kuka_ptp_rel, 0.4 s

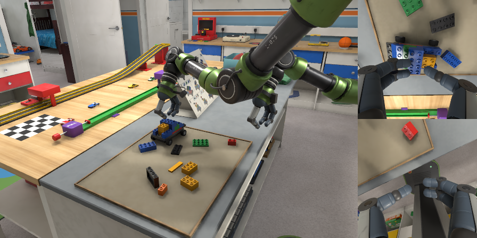R joints -36 -16 132 27 -86 140, 303 1 118, 0 0 -100, -14 -99 0, 21, tips 0 -19 130, 12 18 131, -12 18 131. L joints -17 34 65 -40 -110 -78, 642 121 103, 2 0 -100, -10 99 0, 23, tips 0 21 129, 12 -20 131, -12 -20 131. Torso joints 616. Base. Camera -46 802 533, 62 -67 -41, -74 -67 -3

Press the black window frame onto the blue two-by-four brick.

R: PTP_REL {A1 0.13, A2 0.04, A3 -0.08, A4 0.10, A5 -0.03, A6 -0.10}
R: GRIP(20.9)
L: PTP_REL {A1 6.20, A2 -10.77, A3 16.11, A4 -1.91, A5 3.13, A6 -16.14}
L: GRIP(25.8)
L: SET_middle({middle_x 0.0, middle_y 0.3, middle_z -1.0})
